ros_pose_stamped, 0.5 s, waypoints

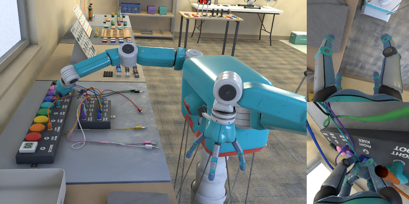R 688 -427 862, 25 -67 -70, 87 47 -13, 7, tips 0 -8 126, -12 0 96, 0 13 122, 18 0 75. L 234 458 1025, 0 0 -100, -50 -87 0, 126, tips 0 73 123, 73 0 123, 0 -73 123, -73 0 123. Base. Camera 577 1105 1506, -22 -89 -41, -98 21 6
right_pose: {position: {x: 0.6882, y: -0.4266, z: 0.8624}, orientation: {x: 0.452, y: 0.804, z: -0.248, w: 0.296}}
right_gripper: {position: 0.0072}
right_thumb: {thumb_x: 0.0000, thumb_y: -0.0080, thumb_z: 0.1264}
right_index: {index_x: -0.0116, index_y: 0.0000, index_z: 0.0958}
right_middle: {middle_x: 0.0000, middle_y: 0.0126, middle_z: 0.1217}
right_ring: {ring_x: 0.0177, ring_y: 0.0000, ring_z: 0.0754}
left_pose: {position: {x: 0.2340, y: 0.4584, z: 1.0251}, orientation: {x: 0.966, y: -0.260, z: -0.001, w: 0.001}}
left_gripper: {position: 0.1261}
left_thumb: {thumb_x: 0.0000, thumb_y: 0.0727, thumb_z: 0.1231}
left_index: {index_x: 0.0728, index_y: 0.0000, index_z: 0.1231}
left_middle: {middle_x: 0.0000, middle_y: -0.0728, middle_z: 0.1231}
left_ring: {ring_x: -0.0728, ring_y: 0.0000, ring_z: 0.1231}
base: {forward: 0.0000, left: 0.0000, turn_left: 0.000}

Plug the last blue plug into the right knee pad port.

right_pose: {position: {x: 0.6897, y: -0.4290, z: 0.8484}, orientation: {x: 0.452, y: 0.805, z: -0.248, w: 0.295}}
right_gripper: {position: 0.0000}
right_thumb: {thumb_x: 0.0000, thumb_y: 0.0148, thumb_z: 0.1112}
right_index: {index_x: -0.0179, index_y: 0.0000, index_z: 0.0840}
right_middle: {middle_x: 0.0000, middle_y: -0.0096, middle_z: 0.1081}
right_ring: {ring_x: 0.0173, ring_y: 0.0000, ring_z: 0.0798}
left_pose: {position: {x: 0.2335, y: 0.4574, z: 1.0250}, orientation: {x: 0.967, y: -0.257, z: -0.001, w: 0.000}}
base: {forward: -0.0002, left: 0.0000, turn_left: 0.000}
